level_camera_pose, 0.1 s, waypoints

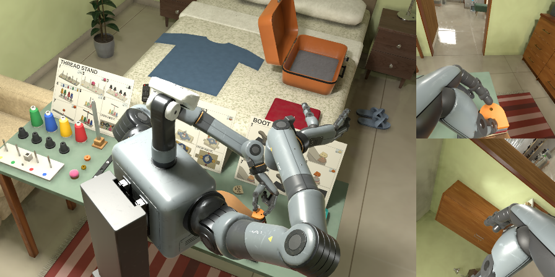R 383 788 972, 25 -4 97, 97 2 -25, 96, tips 17 -13 122, 29 106 123, 6 107 125, -18 107 121. L 269 1278 990, -30 75 -59, -94 -15 29, 12, tips 16 -27 124, 25 -66 125, 6 -45 66, -13 -42 59. Base. Camera 1498, 4 69 73, 100 -6 0
R596697493525496597597502475096t500500500i500500500m500500500r500500500 L567820498470575441406485529012t500500500i500500500m500500500r500500500 B500500500

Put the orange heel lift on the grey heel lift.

L567819497470575441405485529000t501494499i500505499m500500499r500499499
